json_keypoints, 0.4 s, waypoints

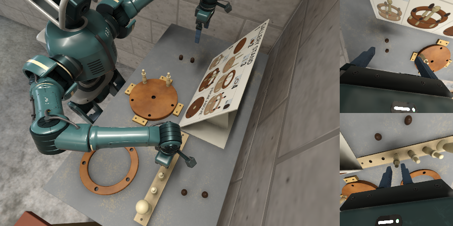R 560 -247 138, 0 -1 -100, 1 -100 1, 25. L 448 329 251, -1 0 -100, 0 -100 0, 110. Base. Camera 637 -426 820, -20 45 -87, 90 44 2
{"right": {"points": [560.1, -245.9, 258.2, 559.2, -224.4, 138.1, 559.8, -269.5, 138.4]}, "left": {"points": [449.2, 329.1, 370.5, 448.4, 264.3, 250.4, 448.3, 394.3, 250.6]}, "base": [0.0, 0.0, 0.000]}

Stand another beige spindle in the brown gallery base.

{"right": {"points": [562.0, -245.9, 231.0, 561.0, -224.5, 110.8, 561.6, -269.6, 111.2]}, "left": {"points": [449.3, 329.1, 370.3, 448.6, 264.2, 250.3, 448.4, 394.2, 250.4]}}
